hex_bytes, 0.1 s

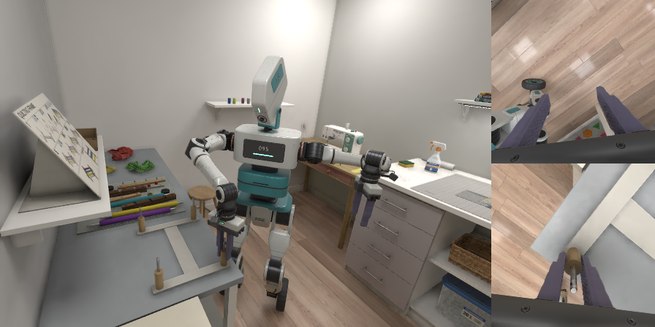R -36 650 751, 0 100 0, -86 0 51, 25. L 507 535 881, 0 100 0, 0 0 -100, 80. Base. Camera 709, 2 35 94, 100 -7 0

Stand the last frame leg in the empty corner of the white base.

800800800800800800A7E8008008008008008005F1800800800
